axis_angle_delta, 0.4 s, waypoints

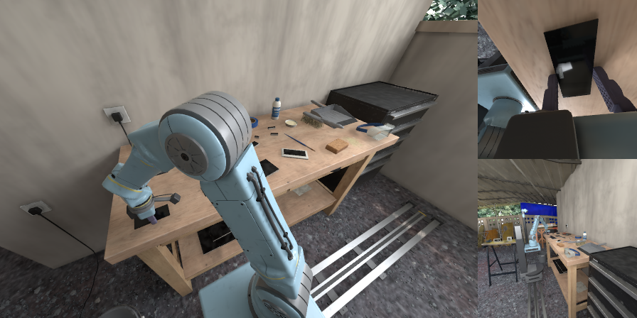R 393 280 12, 0 0 -100, 100 3 0, 49. Base. Head -26 40. Camera 16 146 514, 68 -34 -64, -45 -90 0

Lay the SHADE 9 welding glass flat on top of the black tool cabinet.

position: 0.0 0.0 4.0; rotation: 0.47 0.80 0.37 0.1; gripper: 4.0
